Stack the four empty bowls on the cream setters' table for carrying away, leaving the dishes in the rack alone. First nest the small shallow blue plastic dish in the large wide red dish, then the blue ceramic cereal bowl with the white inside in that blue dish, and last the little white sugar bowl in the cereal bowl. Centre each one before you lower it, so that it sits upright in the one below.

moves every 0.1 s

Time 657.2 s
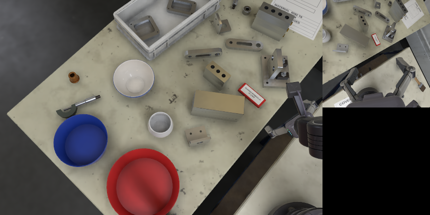C570 R573665308507587549579465550092

R500500500500500500460
R494502501499499501460
R484504502498497502460
R472507503496495504460
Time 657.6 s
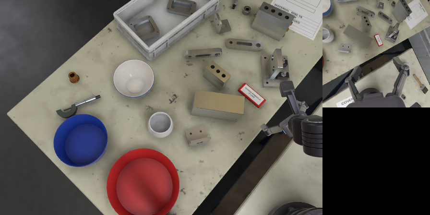C570 R568666309504588547578468553076

R461510504494494506460
R454512505494493507462
R452513505495493508500
R451514505495494508500
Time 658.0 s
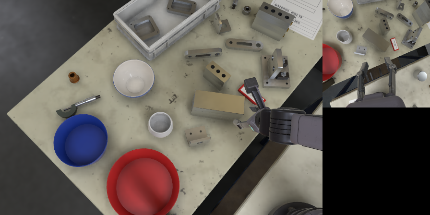C570 R548672311490591539575481563039

R451514505496494508500
R451514505497494509500
R451514506498495509500
R451515506499496508500
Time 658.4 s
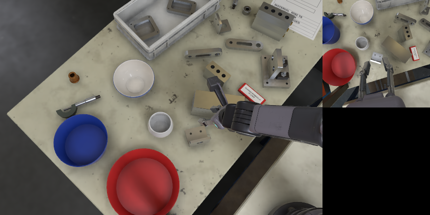C570 R525678313475591534571493570033

R452515505500496508500
R452515505500496509500
R452516505500497509500
R452516506500497509500
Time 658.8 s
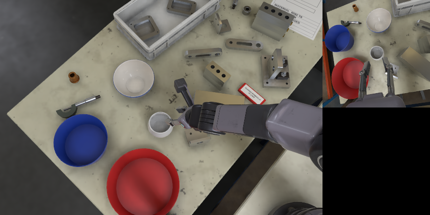C570 R504685315462587532568502573033

R452516506500497509500
R452516506500498510500
R452517506501498510500
R453518506502498510500
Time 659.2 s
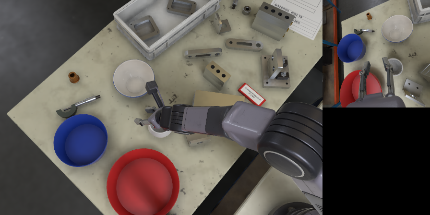C570 R482693318449580531564511576033

R454519506502499510500
R455521506503499510500
R455523506504500510500
R457525506505501509500
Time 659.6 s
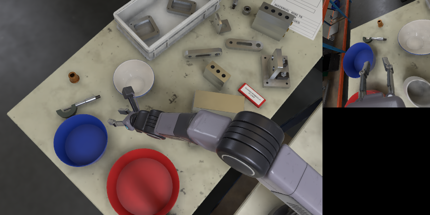C570 R462702320438570535562517577033

R461526505505501509500
R471524505504502507500
R481521503503502504500
R490514502502501503500
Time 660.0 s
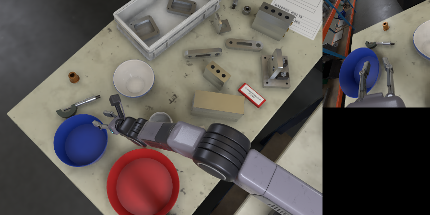C570 R451712322433562540562518577033

hold
hold
R500500500
hold
R497505500
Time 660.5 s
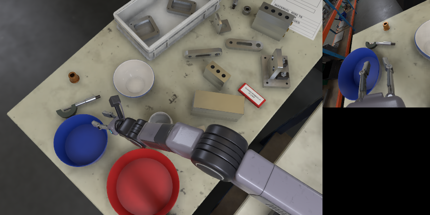C570 R450713322432561540562518577033

R494512501
R492516502
R492517502500499500500
R493515501
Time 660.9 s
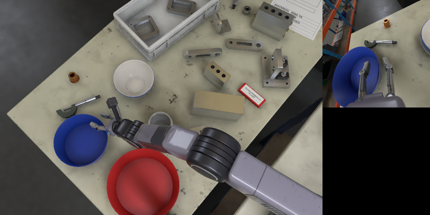C570 R447719323432562539561518577033

R495511501500500500466
R497507500
R499503500
hold
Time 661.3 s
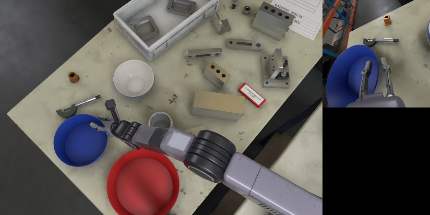C570 R446723323432562539561518577020

hold
hold
hold
R500492500
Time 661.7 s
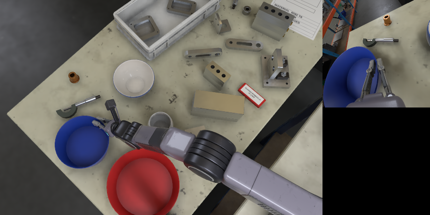C570 R446723323432562539561518577004

R500482500
R502470498
R507462495
R518462487500499500500
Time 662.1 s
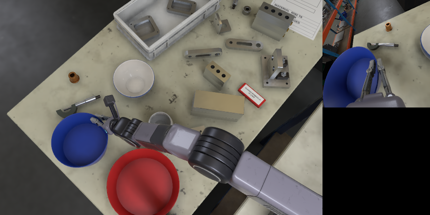C570 R447711322432561540561518577004

R530468480
R538479474
R542489471
R543496470500499500500
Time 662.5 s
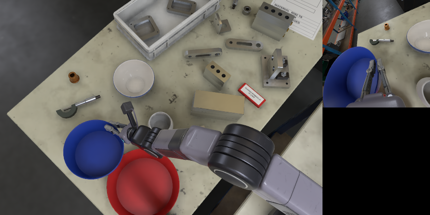C570 R463701311431561539560518578004

R544499470
R544500470500499500500
R543501471
R540501473499499499500
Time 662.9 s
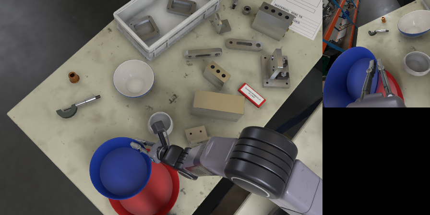C570 R482701298431561538559518579004

R536500475
R528500481500499500500
R518500488
R509500494
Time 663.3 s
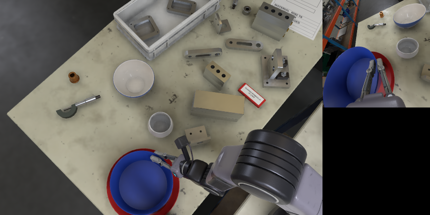C570 R494701290431562537558518579004

hold
hold
hold
R496508502500499500500
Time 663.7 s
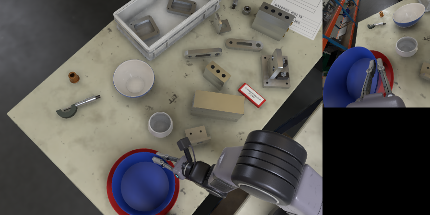C570 R495701289430562537558518579004

R492516504
R494526503
R498533501501499500500
R499533500
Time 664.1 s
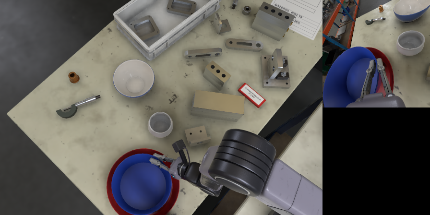C570 R493712290430562536557517580004

R500529500
R500521500
R500514500
R500507500
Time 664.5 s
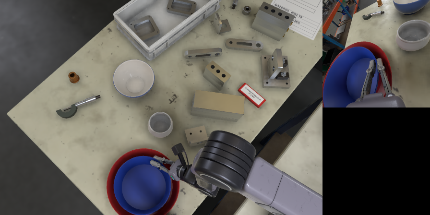C570 R493722290430561536557517581004

R500503500500500500510
R500501499500500500507
hold
R499500499
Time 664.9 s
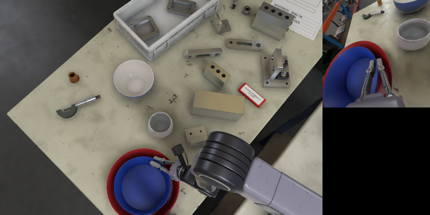C570 R493722290430561537557517581004

hold
hold
hold
hold
hold
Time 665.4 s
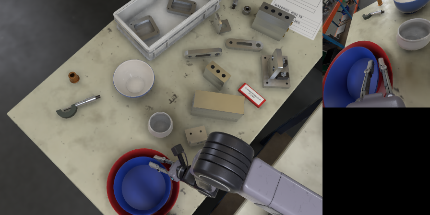C570 R492722290430561536557517581013

R501490502501500501500
R502480506501501502513
R503472516501504502500
R503469527501507502500
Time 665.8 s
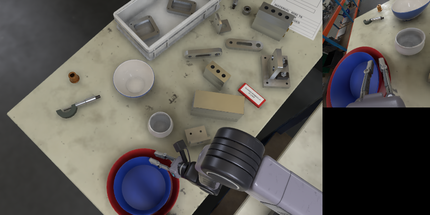C570 R493715293430559539559517579017

R503474538500509501500
R503482545498510501500
R502488549498510500500
R501492550498510500500
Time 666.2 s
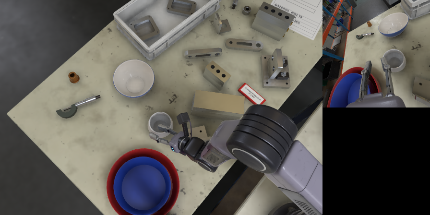C570 R495706312435559548569519570026

R500495550497510500500
R500497550497510499500
R501500550498509499500
R500502550498509500500
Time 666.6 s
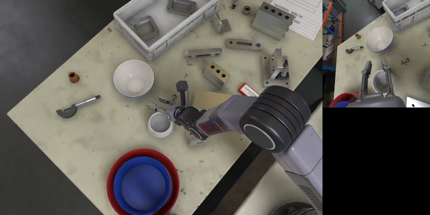C570 R495704335443562554579521558026

R499504550498508500500
R499505550498507500500
R498508547499507501500
R497510543500506501500
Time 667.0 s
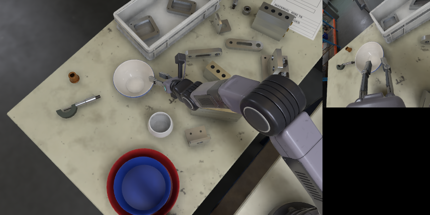C570 R494707357449563559585523548026

R496512532500504501500
R496512519501502502500
R498507509
R499502503
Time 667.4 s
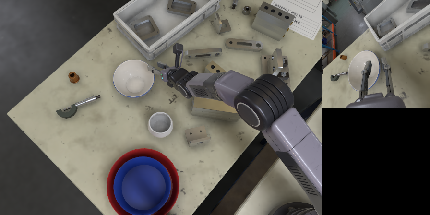C570 R493711367451562561586525545026

hold
hold
R497509502
R494518504
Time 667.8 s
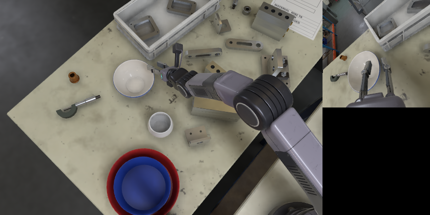C570 R492712367450562561586524545026

R493521504
R493518504500499500500
R494515503
R496511502500500500474
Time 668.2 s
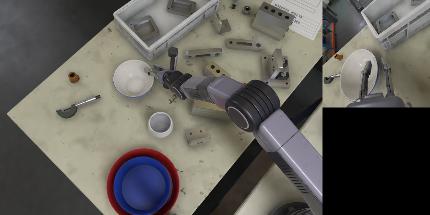C570 R489721369450562561586524546026

R498506501
hold
R500501500
hold
